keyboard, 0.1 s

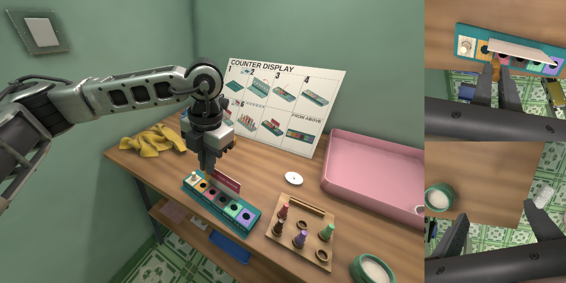R 406 274 76, -1 100 0, 98 1 -18, 76. L -12 291 297, 1 100 0, 76 0 -66, 10. Base. Camera 400, 0 59 81, 100 0 0

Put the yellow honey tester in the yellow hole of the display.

L> a4 f10 w4 x10
